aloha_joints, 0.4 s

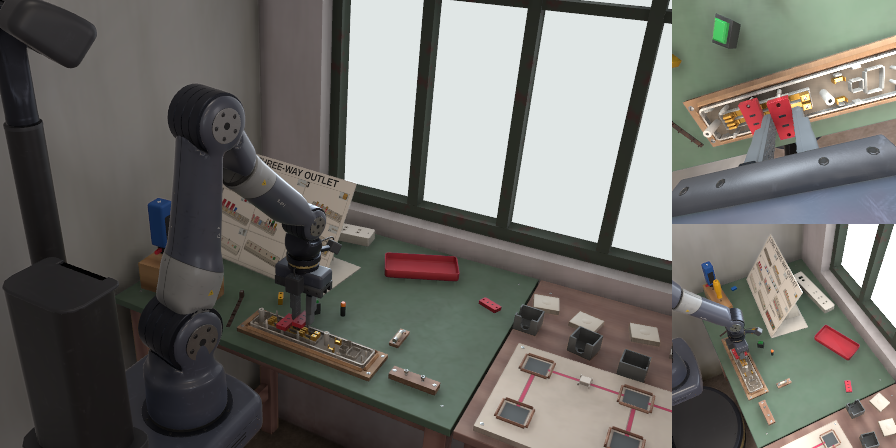R joints 13 18 116 0 46 -12, 354 -67 66, 0 0 -100, -1 -100 0, 23. Torso joints 484. Base. Camera -666 -685 882, 79 42 -45, 48 -87 3
[0.225, 0.308, 2.032, -0.002, 0.806, -0.216, 0.21, 0.484, 0.000, 0.000, 0.000]

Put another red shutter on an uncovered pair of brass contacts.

[0.223, 0.332, 2.040, -0.002, 0.774, -0.214, 0.17, 0.484, 0.000, 0.000, 0.000]
